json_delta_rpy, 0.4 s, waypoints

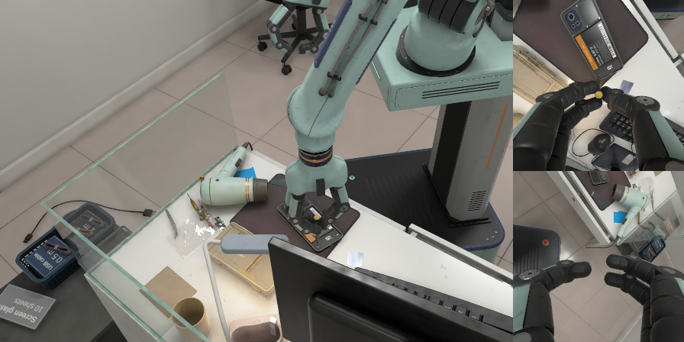R 378 79 225, 31 29 -91, 94 3 33, 20, tips 0 -22 158, 15 20 160, -15 20 160. L 395 519 101, 2 5 -100, -100 -5 -2, 0, tips 0 12 177, 15 -7 173, -15 -4 174. Camera 477 1134 886, 3 -71 -71, -99 7 -11

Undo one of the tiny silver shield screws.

{"right": {"position": {"x": 0.2, "y": 0.3, "z": 0.0}, "grip": 0.14, "thumb": {"thumb_x": 0.0, "thumb_y": 0.1, "thumb_z": 0.0}, "index": {"index_x": 0.0, "index_y": 0.1, "index_z": -0.7}, "middle": {"middle_x": 0.0, "middle_y": -0.2, "middle_z": -0.1}}, "left": {"position": {"x": -4.0, "y": -2.0, "z": -2.2}, "rotation": {"roll": 0.0, "pitch": 0.0, "yaw": 43.2}, "thumb": {"thumb_x": 0.0, "thumb_y": -13.9, "thumb_z": -5.9}, "index": {"index_x": 0.0, "index_y": 16.2, "index_z": -8.4}, "middle": {"middle_x": 0.0, "middle_y": 0.2, "middle_z": 0.8}}}
